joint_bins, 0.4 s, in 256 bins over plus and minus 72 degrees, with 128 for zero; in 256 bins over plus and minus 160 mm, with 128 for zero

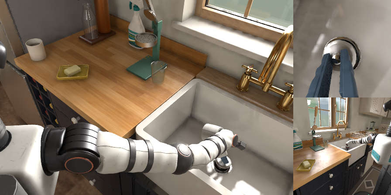R joints -2 66 37 -124 51 49, 263 -654 754, 0 -47 -88, -100 0 0, 19. Torso joints 728. Camera -268 -263 1618, 74 -7 -67, -7 -100 2

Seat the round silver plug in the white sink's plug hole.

140 120 115 119 123 121 0 128
